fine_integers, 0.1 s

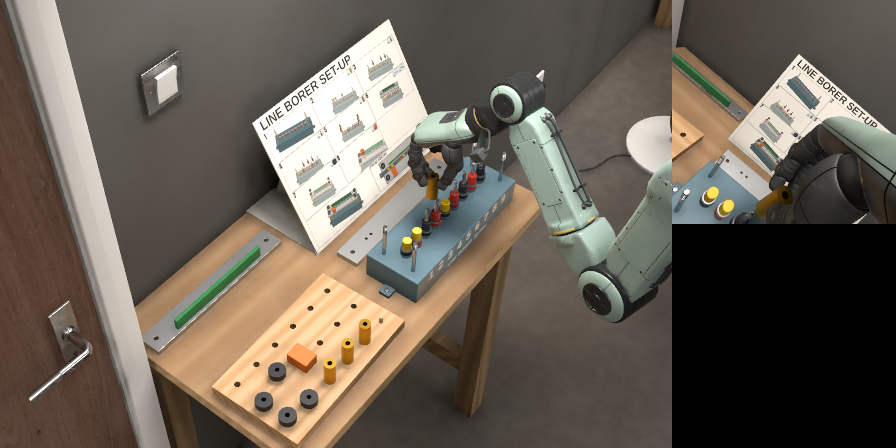R 520 -131 215, 0 0 -100, 100 -8 0, 12, tips 19 40 149, 31 72 150, 8 70 149, -14 51 67. Base. Camera 71 1035 1426, 33 -59 -73, -87 -49 0
51991,-13069,21461,-23012,-21338,-14,1244,1934,3970,14864,3081,7216,15041,789,7031,14936,-1358,5135,6739,0,0,0

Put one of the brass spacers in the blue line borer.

52083,-18321,21572,-23090,-21339,76,0,2126,5070,14554,2962,6451,14816,782,6747,14828,-1355,5082,6740,-2,2,0
